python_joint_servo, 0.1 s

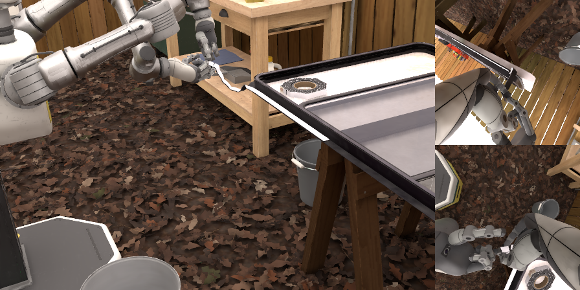R joints 105 25 -85 69 97 -102 -8, 685 -73 905, -16 -80 -58, 32 52 -80, 6, tips 16 34 133, 17 65 134, 7 47 79, -11 43 70. L joints 128 13 -116 102 -144 77 -157, 670 -65 896, 88 46 13, -47 79 40, 39, tips 12 -13 133, 16 -89 136, 7 -47 80, -11 -43 71. Torso joints 486. Camera -8 -1660 1472, 36 81 -46, 90 -43 -5
right.servo_j([1.840, 0.444, -1.475, 1.198, 1.696, -1.787, -0.140])
right.gripper.move(0.006)
right.move_thumb(0.016, 0.034, 0.133)
right.move_index(0.017, 0.065, 0.134)
right.move_middle(0.007, 0.047, 0.079)
right.move_ring(-0.011, 0.043, 0.070)
left.servo_j([2.236, 0.223, -2.026, 1.775, -2.509, 1.345, -2.736])
left.gripper.move(0.039)
left.move_thumb(0.012, -0.013, 0.133)
left.move_index(0.016, -0.089, 0.136)
left.move_middle(0.007, -0.047, 0.080)
left.move_ring(-0.011, -0.043, 0.071)
torso.move(0.486)

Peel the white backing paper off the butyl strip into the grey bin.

right.servo_j([1.837, 0.445, -1.476, 1.201, 1.695, -1.785, -0.138])
right.move_thumb(0.016, 0.035, 0.135)
right.move_index(0.017, 0.065, 0.136)
right.move_middle(0.007, 0.047, 0.080)
right.move_ring(-0.011, 0.043, 0.071)
left.move_thumb(0.013, -0.013, 0.134)
